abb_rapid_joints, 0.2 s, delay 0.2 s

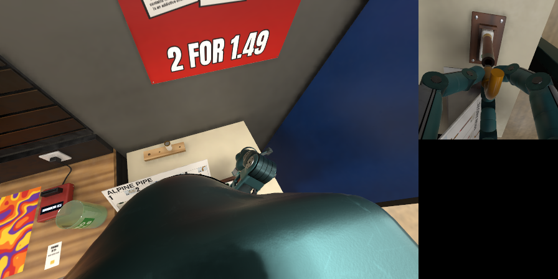R joints 67 0 141 27 -110 155, 226 -233 222, -2 3 -100, -90 44 3, 9, tips 0 -14 152, 12 7 152, -10 6 151. Torso joints 828. Base. Camera 92 -25 856, 46 -19 -87, -38 -93 0
MoveAbsJ [67.5,0.4,141.3,26.6,-109.6,155.1], vmax, fine, tool0;
g_MoveTo 9.3;
Set_thumb [0.0,-13.7,151.6];
Set_index [11.8,6.8,151.9];
Set_middle [-10.0,5.7,151.2];
Set_torso [827.6];
Set_base [0.0,0.0,0.0];

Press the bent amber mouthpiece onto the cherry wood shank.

MoveAbsJ [67.6,-1.5,139.9,26.1,-106.7,152.9], vmax, fine, tool0;
g_MoveTo 6.4;
Set_thumb [0.0,6.6,139.6];
Set_index [-15.3,-6.2,132.8];
Set_middle [10.3,-5.4,137.9];
